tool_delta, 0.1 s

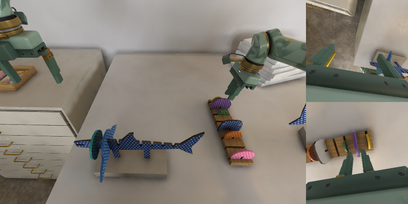R 312 386 451, -17 99 0, 1 0 100, 22. L -327 235 346, 0 100 0, 100 0 0, 110. Base. Head 0 43. Camera 484, 0 69 73, 100 0 0

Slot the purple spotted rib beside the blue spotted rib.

R499501511500500501496 L500500500500500500500 B500500500
